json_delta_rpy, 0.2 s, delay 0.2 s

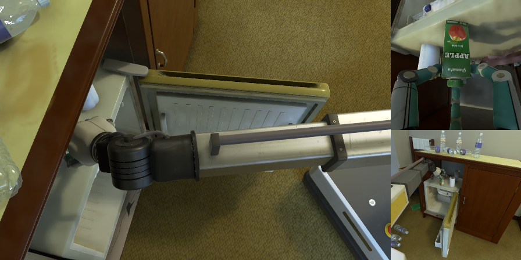R 874 -517 723, 28 -70 -66, 93 3 37, 58, tips 0 -37 146, 32 19 146, -32 19 146. Camera 821 -146 1522, -19 -29 -94, -86 51 2

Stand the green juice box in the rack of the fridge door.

{"arm": {"grip": 0.35, "thumb": {"thumb_x": 0.0, "thumb_y": -0.1, "thumb_z": 0.9}, "index": {"index_x": -3.1, "index_y": -1.6, "index_z": 0.4}, "middle": {"middle_x": 1.4, "middle_y": -1.2, "middle_z": 0.3}}}
